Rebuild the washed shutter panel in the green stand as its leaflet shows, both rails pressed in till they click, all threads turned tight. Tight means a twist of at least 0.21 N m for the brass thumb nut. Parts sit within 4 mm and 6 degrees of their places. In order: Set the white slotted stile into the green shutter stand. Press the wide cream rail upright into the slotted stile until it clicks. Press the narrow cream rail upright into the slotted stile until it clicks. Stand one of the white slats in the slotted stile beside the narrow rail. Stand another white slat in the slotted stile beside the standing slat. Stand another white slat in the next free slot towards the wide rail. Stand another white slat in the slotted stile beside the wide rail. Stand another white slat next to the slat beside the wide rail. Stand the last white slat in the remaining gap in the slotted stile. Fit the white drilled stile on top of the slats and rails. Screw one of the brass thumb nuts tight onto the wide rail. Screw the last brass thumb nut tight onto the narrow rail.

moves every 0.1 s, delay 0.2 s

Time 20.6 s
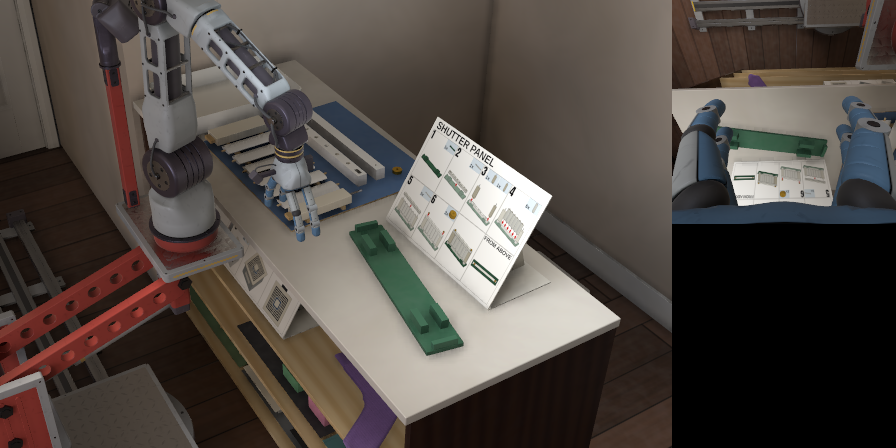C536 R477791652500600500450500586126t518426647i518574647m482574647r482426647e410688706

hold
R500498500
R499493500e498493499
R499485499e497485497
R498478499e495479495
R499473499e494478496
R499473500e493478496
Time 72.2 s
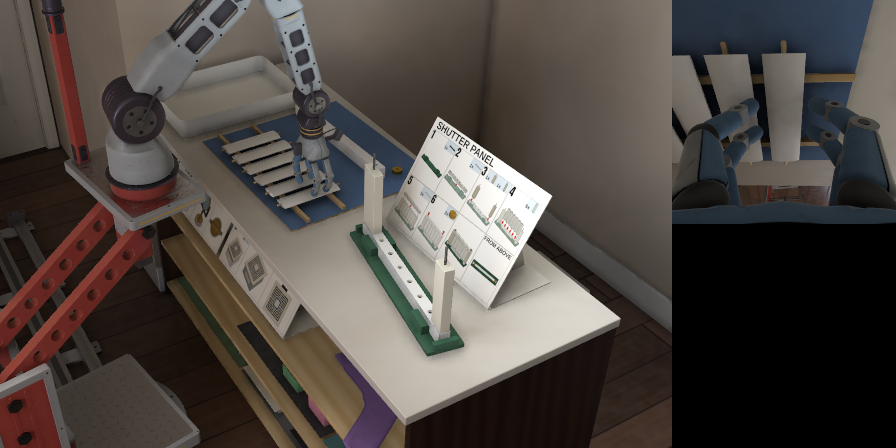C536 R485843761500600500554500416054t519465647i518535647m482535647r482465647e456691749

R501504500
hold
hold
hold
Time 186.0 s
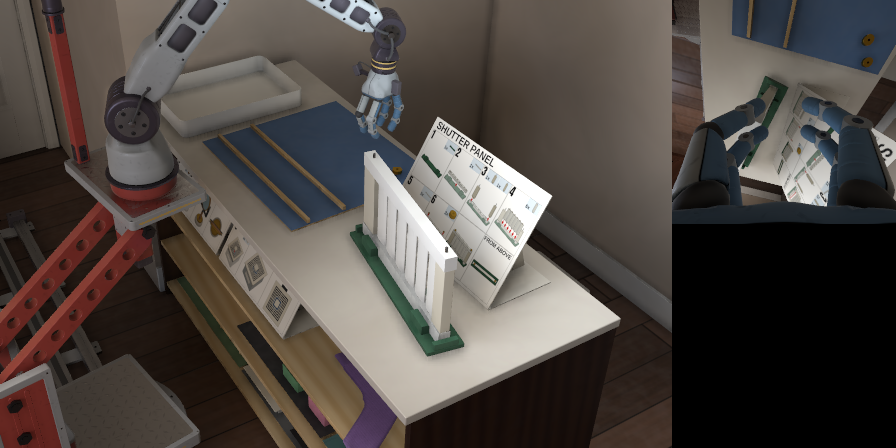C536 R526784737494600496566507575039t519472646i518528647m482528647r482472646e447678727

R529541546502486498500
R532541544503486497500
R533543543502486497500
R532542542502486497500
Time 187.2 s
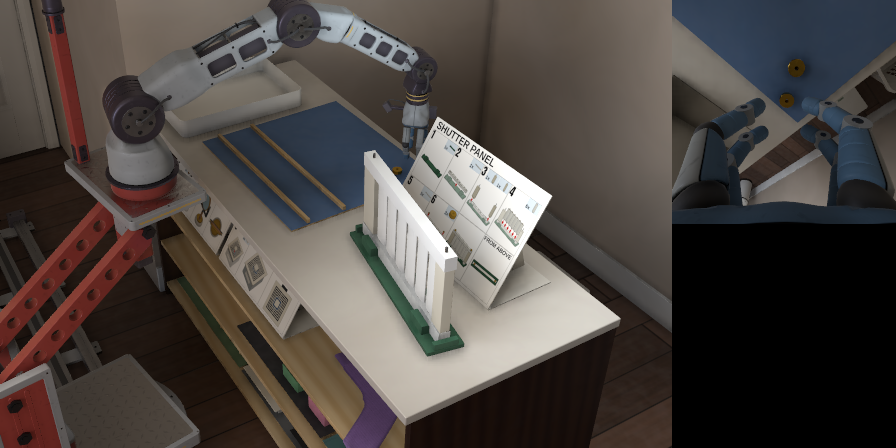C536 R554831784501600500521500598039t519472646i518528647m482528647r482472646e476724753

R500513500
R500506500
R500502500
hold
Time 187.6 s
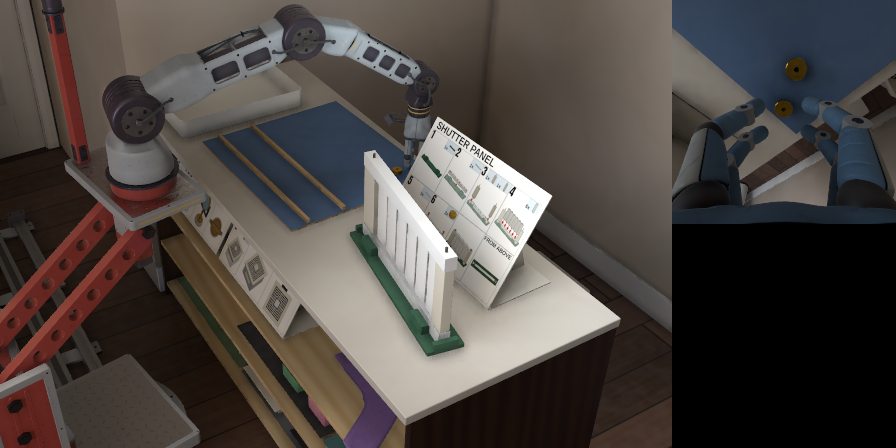C536 R555840785500600500519500598039t519472646i518528647m482528647r482472646e478732755

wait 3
R501501500t500503500i500496500m500497500r500503500
R501503500t500505500i500494500m500495500r500504500
R501505499m500495500r500504500
R501507499t500504500i500496500m500495500r500504500
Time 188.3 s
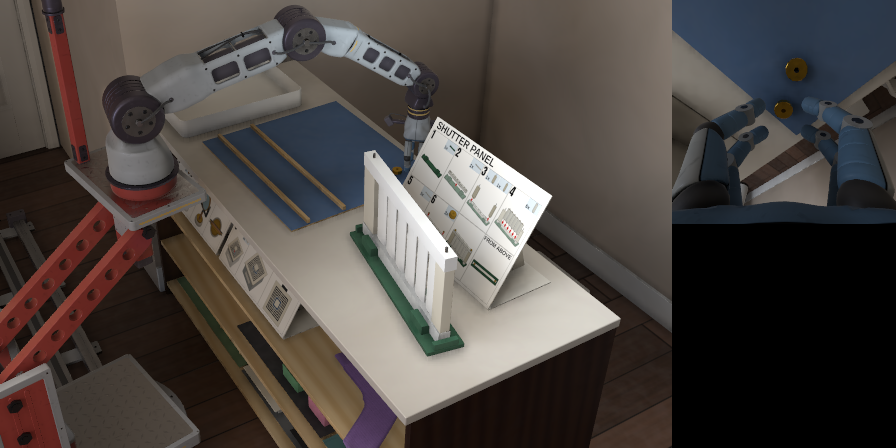C536 R555841785500600500519500598038t519473646i518527647m482528647r482473646e478732755

R502508499t500504499i500493498m500493499r500506499
R501510499t500515495i500478491m500479492r500521492
R501513499t500500501i500501500m500500501r500501500
R500516500t500496502i500507502m500506502r500495502
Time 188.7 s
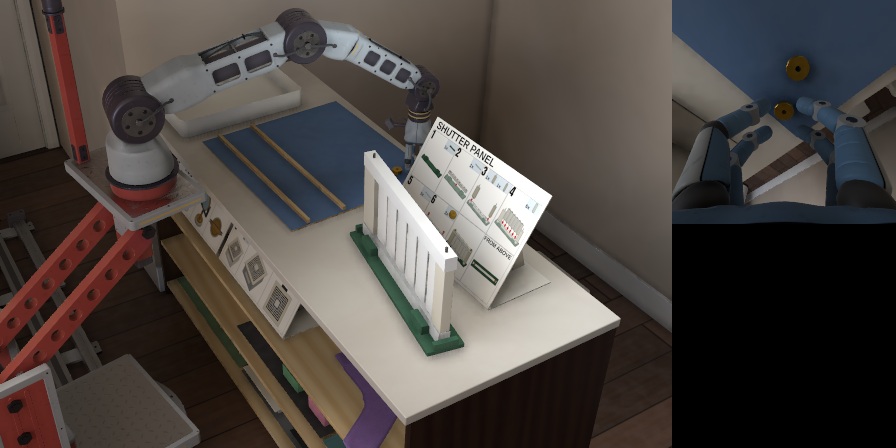C536 R555843784500600500519500598026t519479646i518521646m482521646r482478646e479734755

R500514500i500511504
R500509500
R500504500
hold
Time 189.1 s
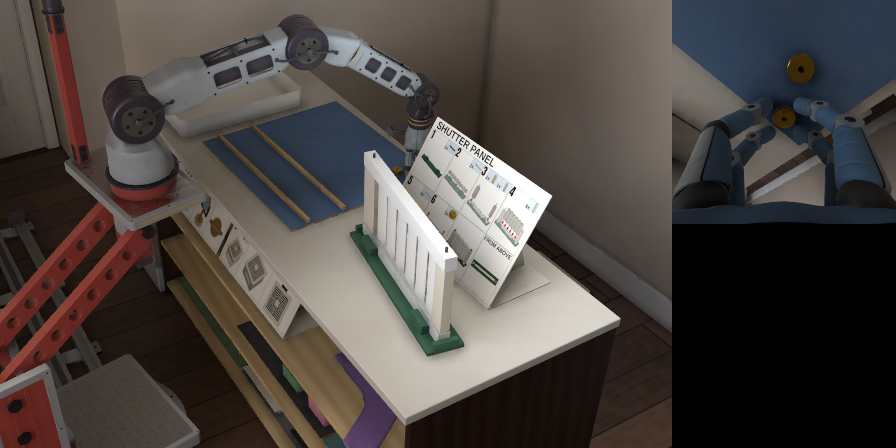C536 R556849784500600500519500598024t519480647i518520646m482519646r482480646e480738755

R500500500
hold
hold
Rt500504500i500497500m500497500r500503500
Rt500506500i500496500m500495500r500504500
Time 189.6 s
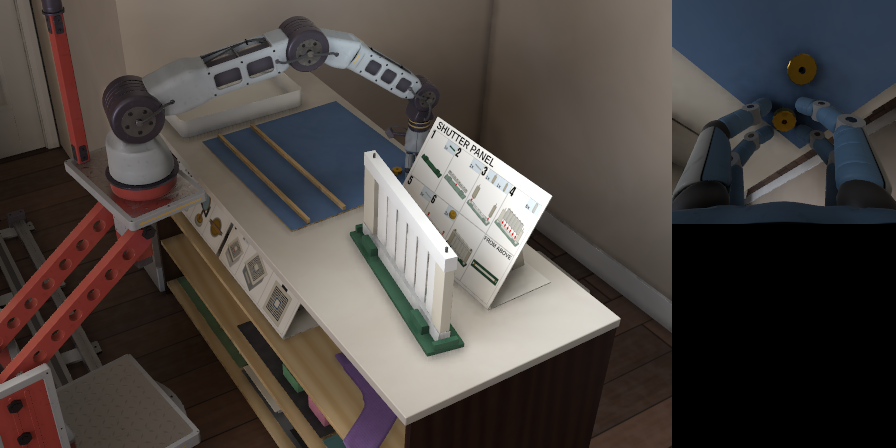C536 R556850784500600500519500598025t519479647i518521646m482521646r482479646e480739755

Ri500496500r500504500
Rt500506500i500496500m500495500r500504500
Rt500505500i500496500m500495500r500504500
Rt500505500i500496500m500495500r500504500
Rt500505500i500495500m500495500r500504500
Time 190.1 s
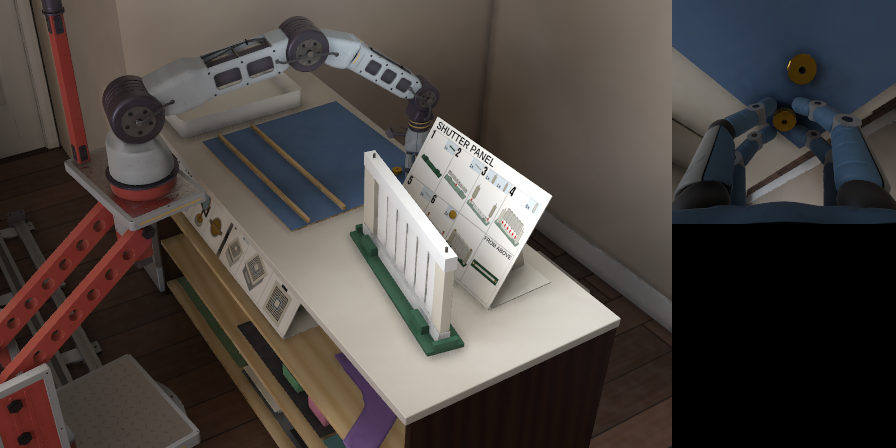C536 R556850784500600500519500598014t519486647i518516646m482516647r482483646e480739755

Rt500505500i500495500m500495500r500504500
Rt500505500i500495500m500495500r500504500
Rt500501500i500495500m500499500r500504500
Ri500495500m500501500r500505500
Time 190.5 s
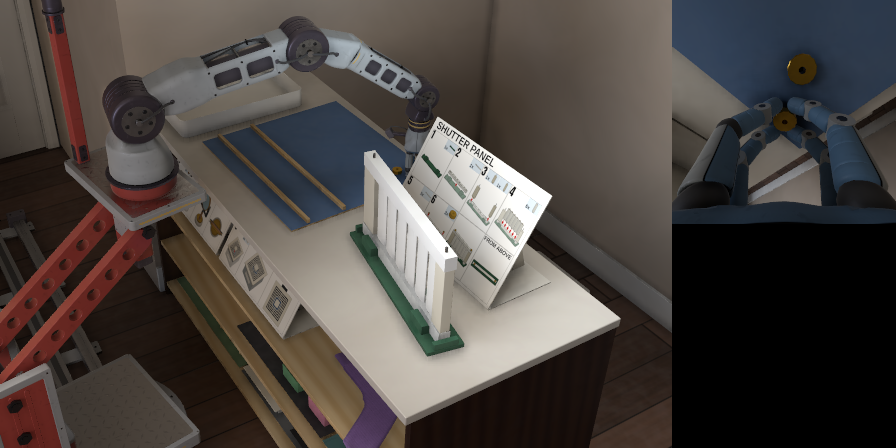C536 R556850784500600500519500598003t519492647i518511647m482510647r482488646e480739755

Ri500495500r500505500
Rr500505500
Rt500505498i500495498m500493498r500504498
Rt500509496i500490495m500487495r500508496
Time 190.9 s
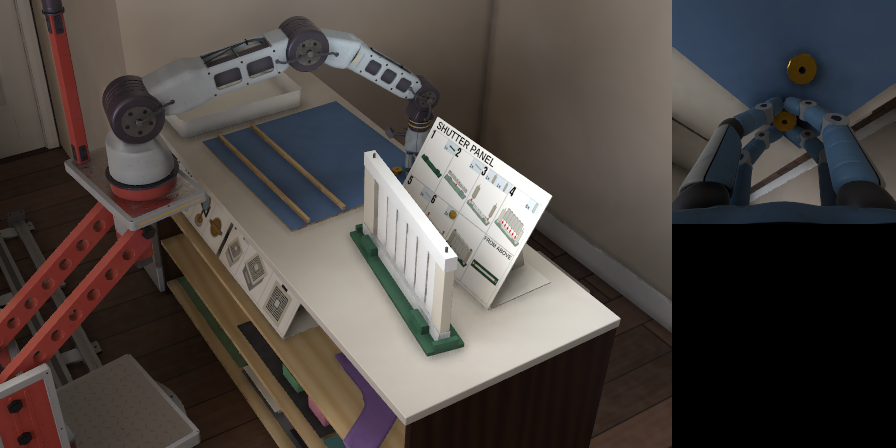C536 R556850784500600500519500598000t519492647i518508647m482510647r482492647e480739755

Rt500511495i500486493m500485493r500511494
R500499500i500486493m500487494r500512494
R500498500
R500493500
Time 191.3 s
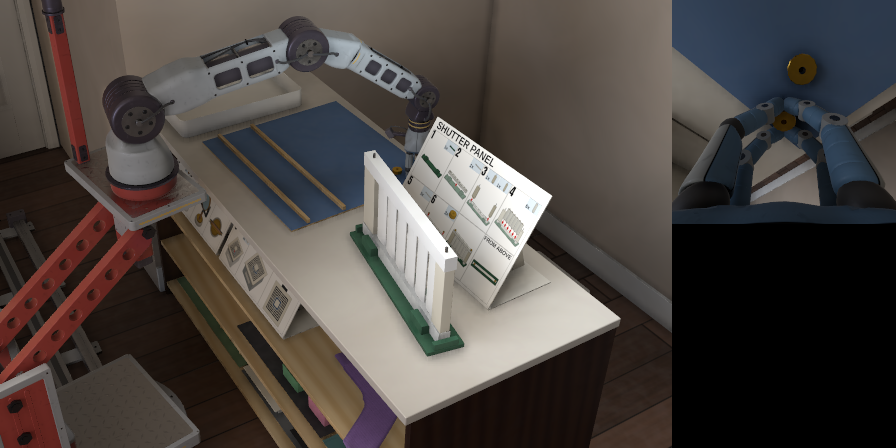C536 R556850784500600500519500598000t519494646i518506647m482506646r482494646e480739755

R500486500
R498476497500498500500
R494469493500495500500
R489462487500491500500
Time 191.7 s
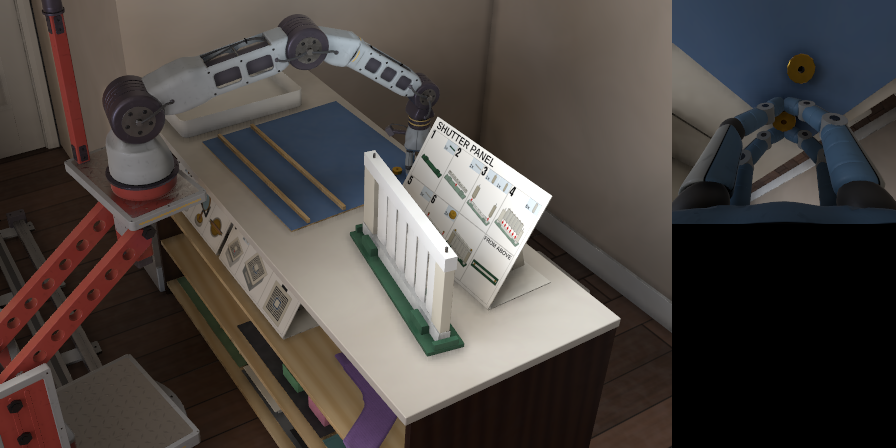C536 R556847784500600500519500598000t519495646i518506647m482506646r482494646e479737755

R484458481500487500500
R479455475500483500500
R477454472500481500500
R475454471500480501500
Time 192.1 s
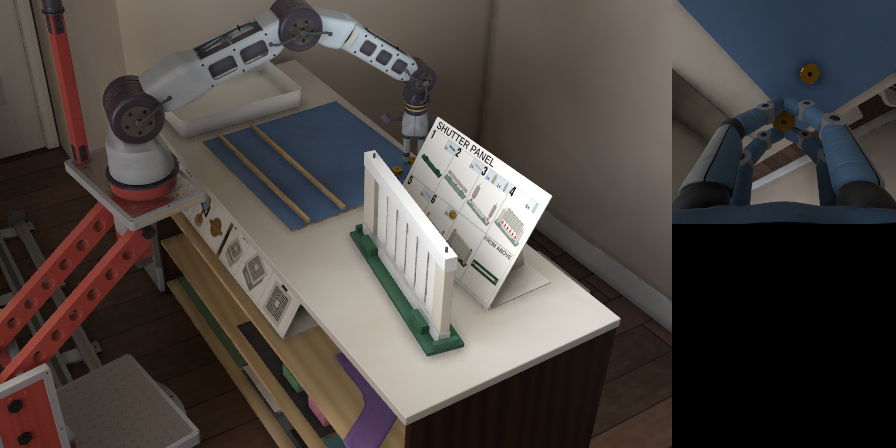C536 R552833779500600500508500600000t519495646i518506647m482506646r482494646e475722751

R475454470500480501500
R475455470500479501500
R475456469500478501500
R474458469500478501500
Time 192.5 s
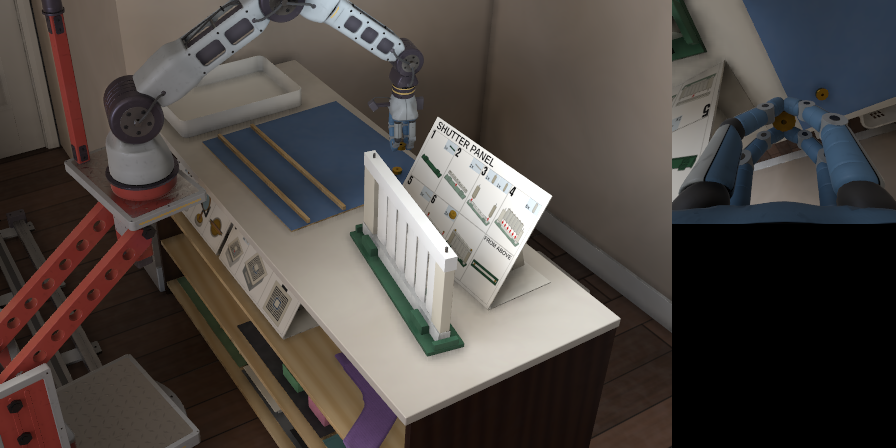C536 R542815768500600500481500598000t519495646i518506647m482506646r482494646e466701744

R473458467500478500500
R472459466499477500500
R473460465499476500500
R478465464500475501500
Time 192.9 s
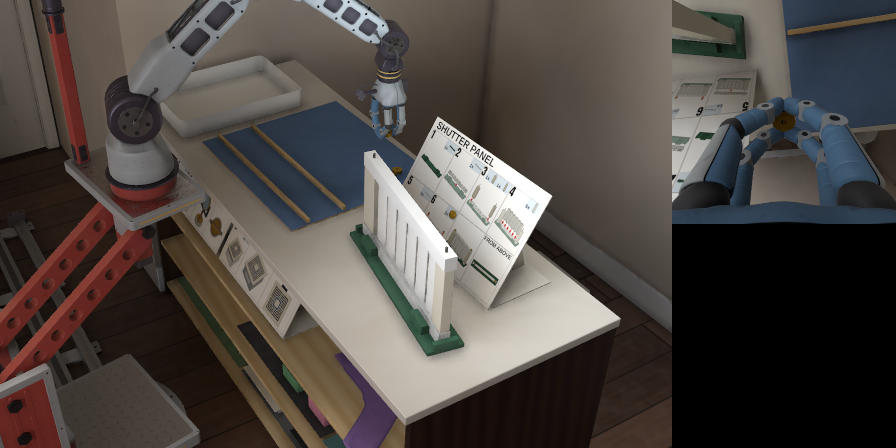C536 R532798755500600501452500588000t519495646i518506647m482506646r482494646e454685735

R485471461500474501500
R494480457500471501500
R503489454500469500500
R509498457500472500500
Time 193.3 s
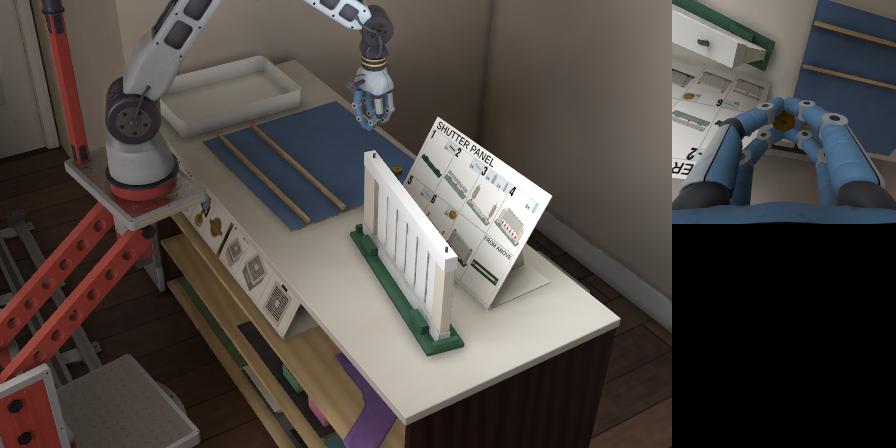C536 R523783740500600501425500567000t519495646i518506647m482506646r482494646e441674727

R510503465499477500500
R507505477499484500500t499510496m500491496
R504504488
R502502496500497500500
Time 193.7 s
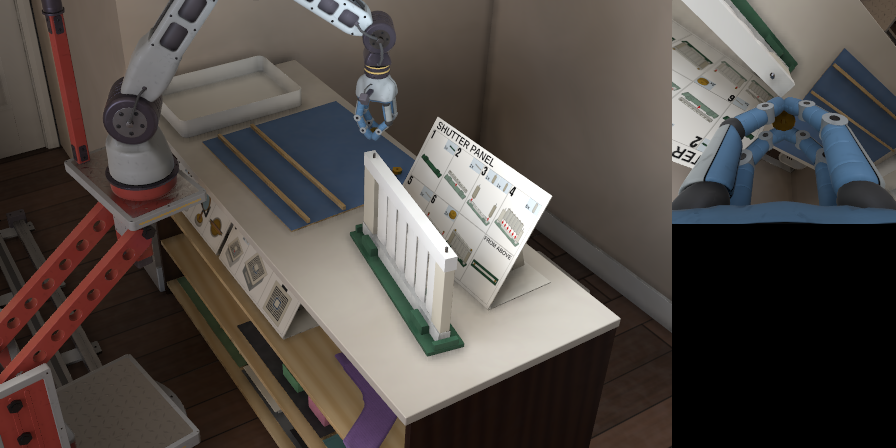C536 R525781724500600500406500534000t519495646i518506647m482503644r482497645e441673720

R501501499m500491496
Rt499508496i500487494
Rr500509496
hold
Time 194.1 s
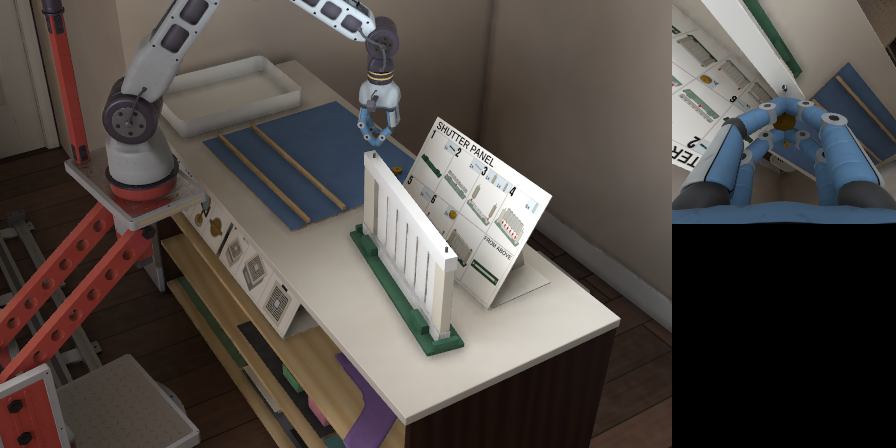C536 R526782720500600500404500526000t519497646i518505646m482503645r482497645e443674718

hold
R498501496
R496502491
R494503484
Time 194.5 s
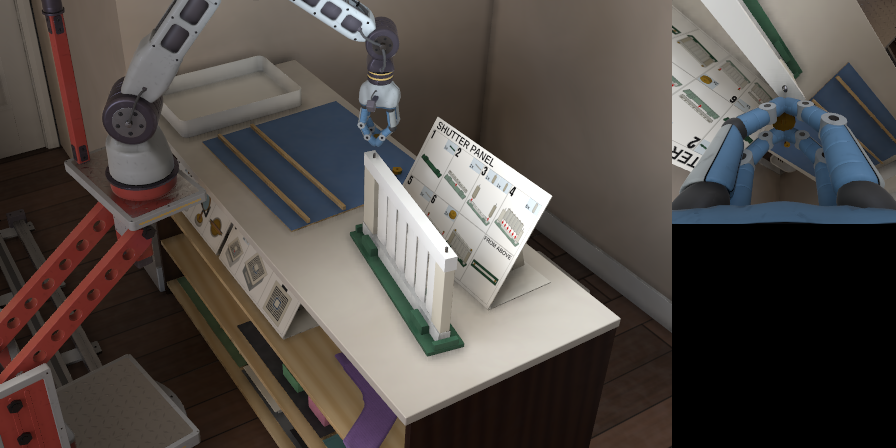C536 R526782720500600500404500526000t519497646i518504646m482502645r482497645e443674718

R494504483
R495505486t499507497i500489495m500493497r500508496
R498504494t499506498i500491496m500495498r500506498
R499503498
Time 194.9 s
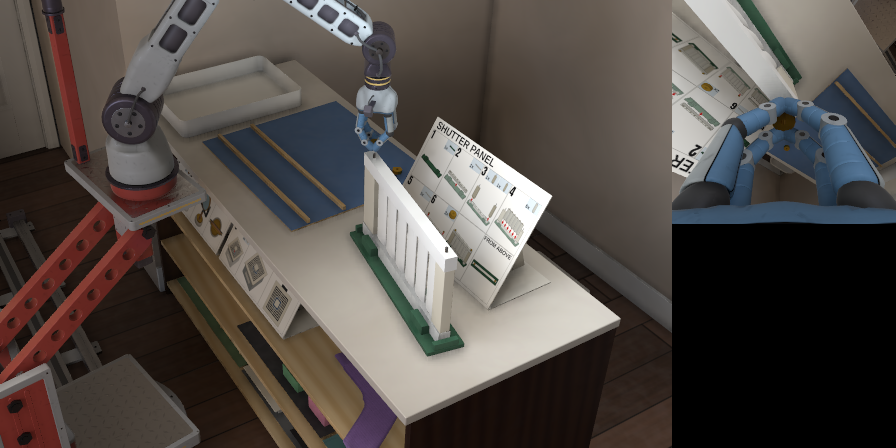C536 R524784715500600500404500527000t519497646i518504646m482502645r482496645e442673716

R500501500t499505497
Rt499504498i500492497m500496499r500505498
hold
Rt499506497i500490496m500494497r500507497
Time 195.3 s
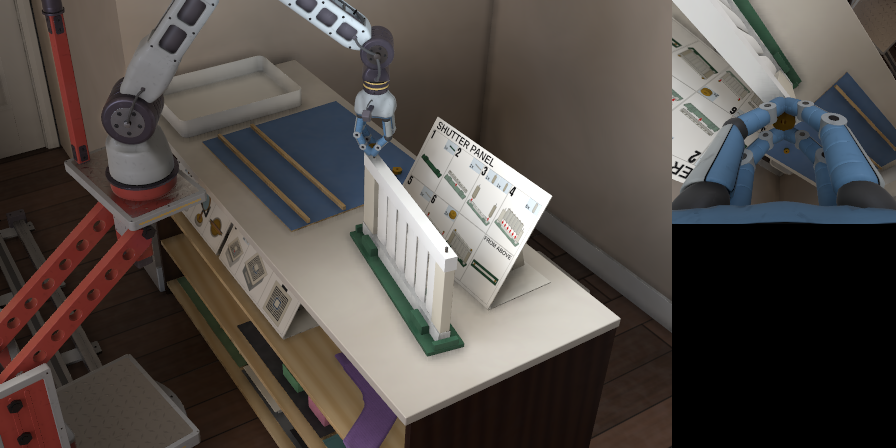C536 R523785713500600500404500526000t519497646i518505646m482503645r482496645e442673716

Rt499505497i500491496m500495497r500506497
hold
R500501500t499506497i500490495m500494497r500507497
R500502500t499508497i500488494m500492496r500509496
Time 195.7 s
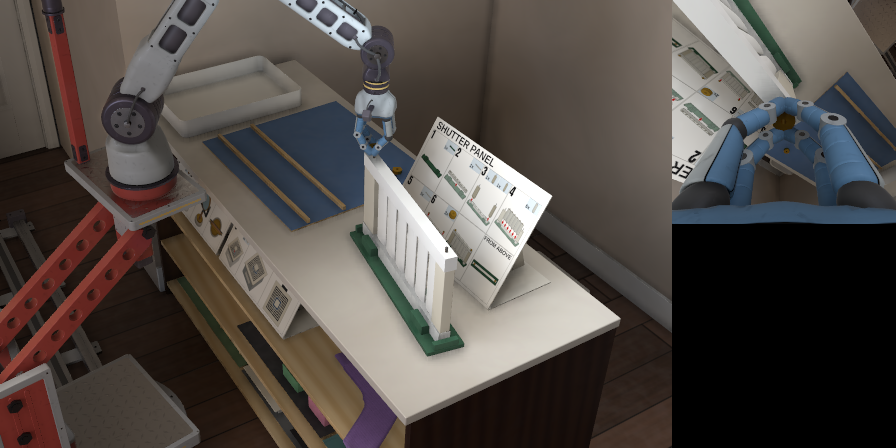C536 R523785714500600500404500526000t519497646i518505647m482502645r482496646e442673716

R500504500
R500504500
R500505500t499506497i500490496m500494497r500507497
R500504500
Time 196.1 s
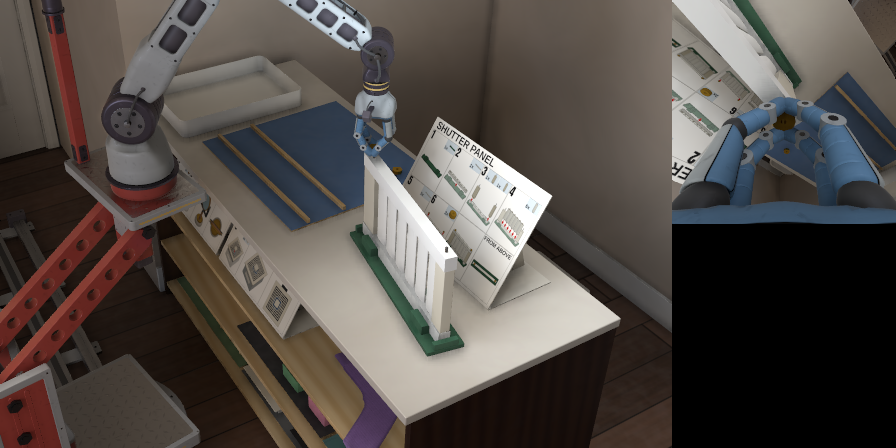C536 R523786714500600500404500527000t519497646i518504646m482503645r482497645e442674716

R500504500i500491496r500506497
hold
Ri500490495
Rr500507497
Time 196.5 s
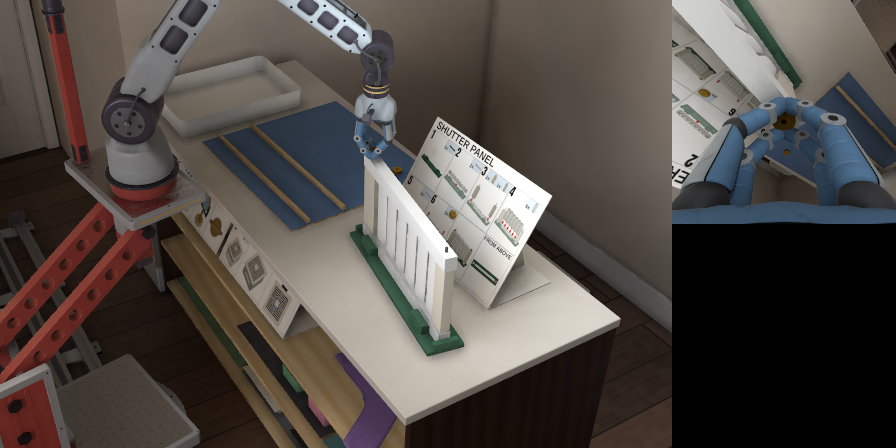C536 R523787714500600500404500527000t519497646i518505647m482503645r482497645e443674716

hold
hold
R500500500500503500500
R500501500500507500500
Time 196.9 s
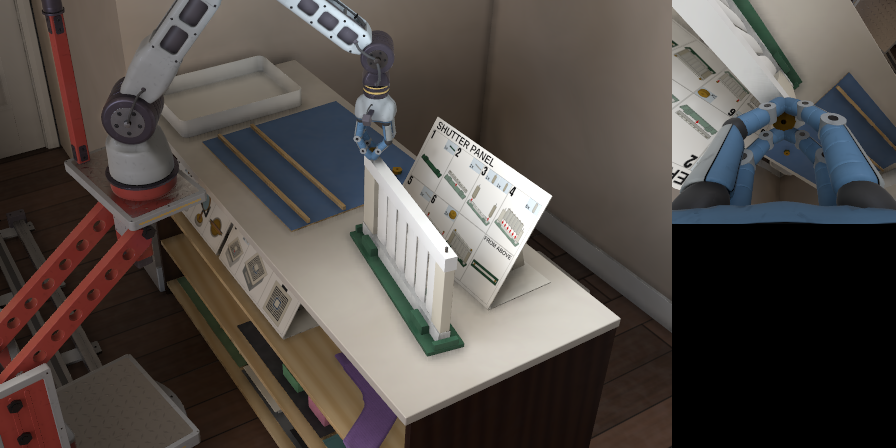C536 R523788714500600500404500527000t519497646i518505647m482503645r482497645e443674716

R500502500500515500500
R500502500500524500500
R500501500500536500500
R500500500500546500500t499507497i500489495m500492496r500508496
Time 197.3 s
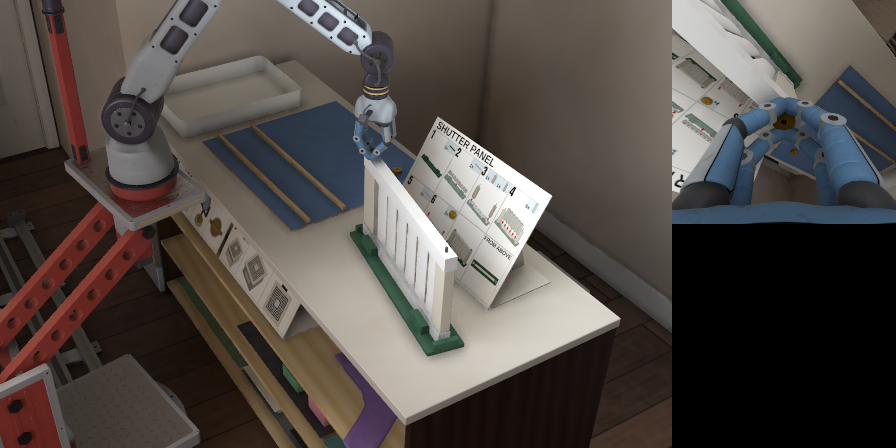C536 R523788714500600500408500540000t519497646i518504646m482503645r482497645e443674716

R500500500500555500500
R500500500500560500500
R500500500500562500500
R500500500500563500500
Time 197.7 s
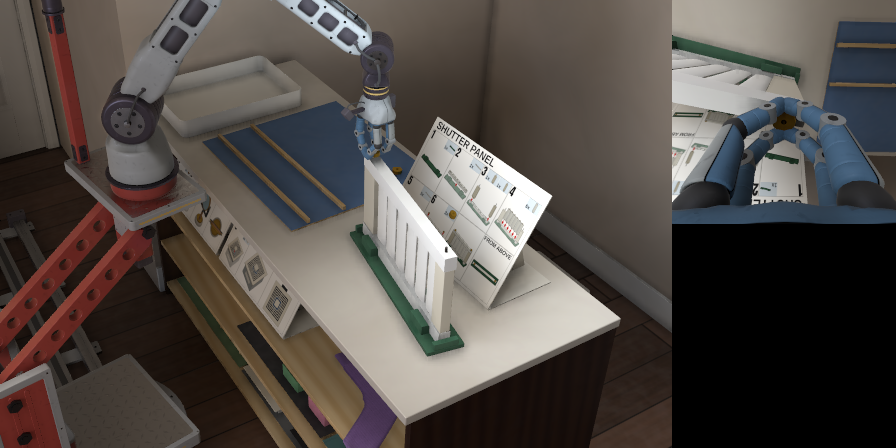C536 R523788714500600500452500588000t519497646i518504646m482503645r482497645e444674716

R500500500500563500500
R501500500500563500500
R501500500500563500500
R500500500499563500500
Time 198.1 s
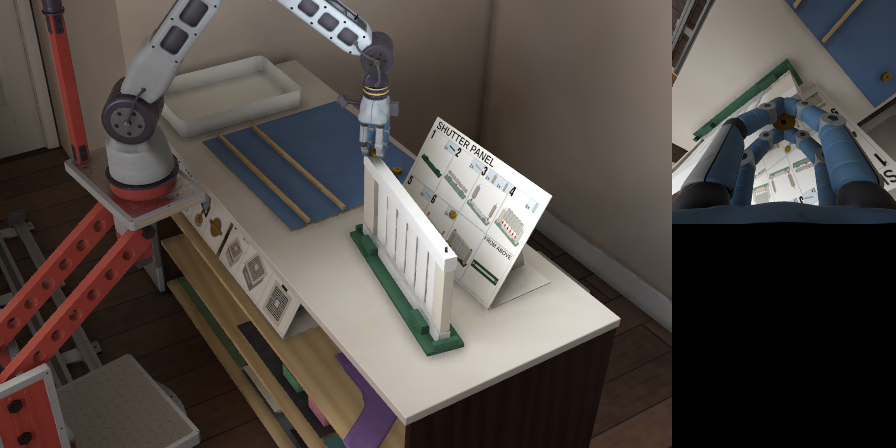C536 R523788714500600500536500593000t519497646i518504646m482503645r482497645e444675716

R500500500499563500500
R500500500499563500500
R500500500500564500500
R500500500500564499500
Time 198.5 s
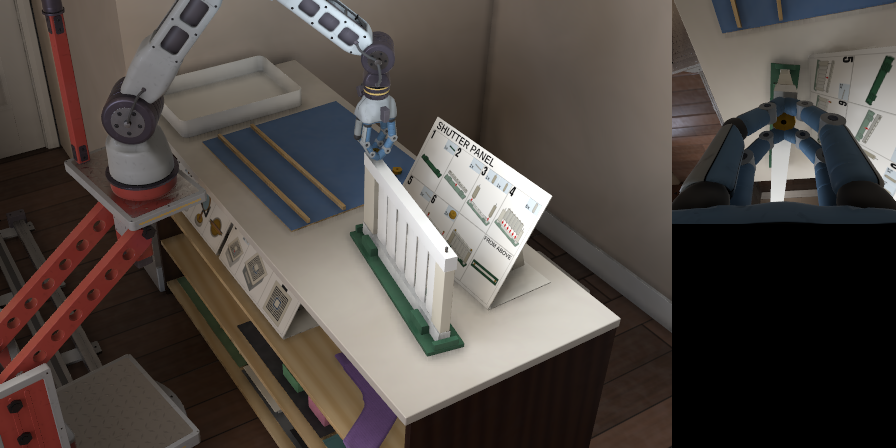C536 R524788714500600500594500533000t519497646i518504646m482503645r482497645e444675716

R500500500499563499500t499506497i500490496m500493497r500507497
R499500500499563500500
R500500500500563500500
R500500499500563500500
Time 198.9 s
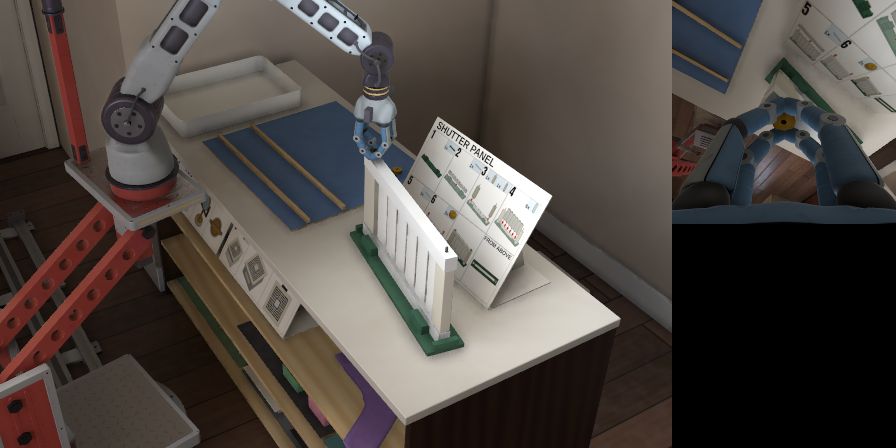C536 R523788714500600500586500449000t519497646i518504646m482503645r482497645e444675716

R500500500499563500500
R500500500499563500500
R500500500500563500500
R500500500500564500500
